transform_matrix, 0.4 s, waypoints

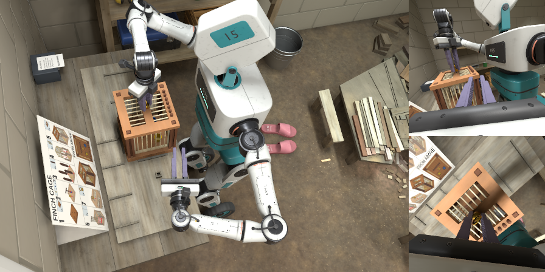R 367 -49 1130, 0 0 -100, -79 -61 0, 25. L 303 179 1134, -27 -96 -7, -96 27 -1, 21. Base. Camera 542 706 2328, -26 -41 -87, -94 32 12
right matrix: 0.608 -0.794 -0.003 0.367 -0.794 -0.608 0.002 -0.049 -0.004 0.001 -1.000 1.130; gripper: 0.025
left matrix: -0.026 -0.962 -0.270 0.303 -0.065 0.271 -0.960 0.179 0.998 -0.007 -0.070 1.134; gripper: 0.021
base: 0.000 0.000 0.000

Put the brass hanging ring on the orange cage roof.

right matrix: 0.608 -0.794 -0.004 0.367 -0.794 -0.608 0.002 -0.049 -0.004 0.002 -1.000 1.120; gripper: 0.001
left matrix: -0.026 -0.962 -0.270 0.303 -0.065 0.271 -0.960 0.179 0.998 -0.008 -0.070 1.134
